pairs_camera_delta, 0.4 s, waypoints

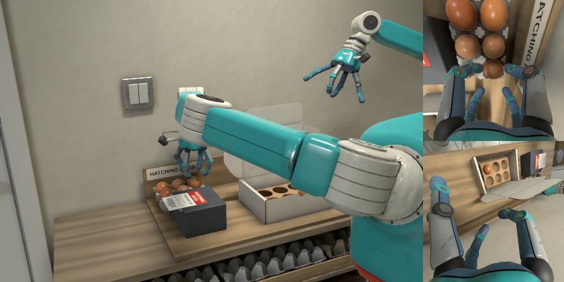R 356 -146 1120, -43 90 9, -74 -41 53, 126, tips 0 -90 114, 20 0 123, 0 92 112, -20 0 123. L -52 86 1110, 1 94 35, -92 -12 37, 52, tips 0 33 123, 32 0 123, 0 -33 124, -32 0 123. Camera 1387, -3 -95 -31

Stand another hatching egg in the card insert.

R: position x=+0 y=+0 z=+0 thumb thumb_x=+0 thumb_y=+0 thumb_z=+0 index index_x=+1 index_y=+0 index_z=+0 middle middle_x=+0 middle_y=+0 middle_z=+0 ring ring_x=+0 ring_y=+0 ring_z=+0 | L: position x=-1 y=+27 z=+11 rotation rx=-0.5 ry=-0.1 rz=+0.1 thumb thumb_x=+0 thumb_y=+0 thumb_z=+0 index index_x=+0 index_y=+0 index_z=+0 middle middle_x=+0 middle_y=+0 middle_z=+0 ring ring_x=+0 ring_y=+0 ring_z=+0
